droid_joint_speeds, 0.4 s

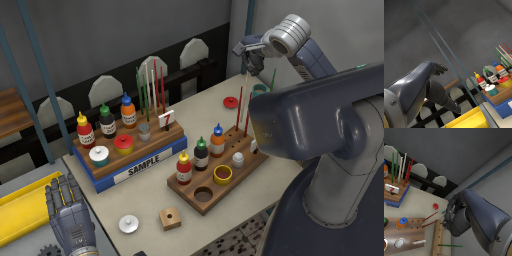R joints 85 61 -50 119 43 -105 35, 393 -452 326, 7 -5 -100, 81 -58 9, 0, tips 18 37 106, 20 51 108, 6 44 69, -10 40 61, -20 38 55. L joints -46 -9 41 112 81 -24 -71, 508 79 254, 75 -43 -50, -43 25 -87, 96, tips 15 12 123, 21 -106 124, 4 -106 125, -13 -107 122, -28 -104 102. Torso joints 639. Base. Camera 2 336 1070, 39 -54 -75, -81 -59 0

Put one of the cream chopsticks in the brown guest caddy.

[0.02, -0.27, -0.26, -0.16, -0.21, 0.43, -0.26, 1.00, 0.000, 0.000, 0.000, 0.000, 0.000, 0.000, 0.000, 0.000, 0.000, 0.000, 0.000, 0.000, 0.000, 0.000, 0.000, 0.00, -0.01, -0.01, 0.00, 0.03, 0.01, -0.03, 0.00, 0.000, 0.000, 0.000, 0.000, 0.000, 0.000, 0.000, 0.000, 0.000, 0.000, 0.000, 0.000, 0.000, 0.000, 0.000, 0.003, 0.000, 0.000, 0.000]
